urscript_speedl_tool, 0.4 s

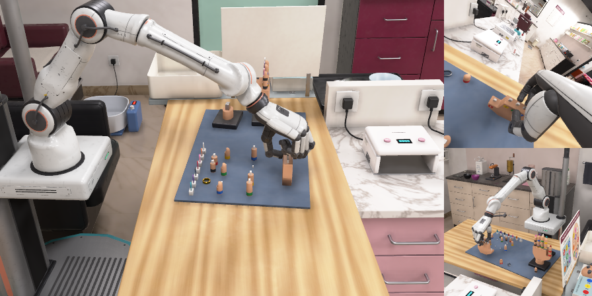R 175 743 1208, 5 100 0, 98 -5 -18, 11, tips 24 42 154, 25 87 156, 9 62 105, -14 57 93, -30 55 84. Base. Camera 823, -1 50 87, 100 2 0

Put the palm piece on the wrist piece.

speedl(in_tool([0.001, 0.003, -0.018, 0.00, 0.00, 0.00]), a=5)
rq_move(255)
set_thumb([0.005, 0.030, -0.013])
set_index([0.006, -0.029, -0.013])
set_middle([0.000, -0.002, -0.018])
set_ring([0.000, -0.002, -0.014])
set_little([0.003, 0.003, -0.012])
set_base([0.000, 0.000, 0.000])
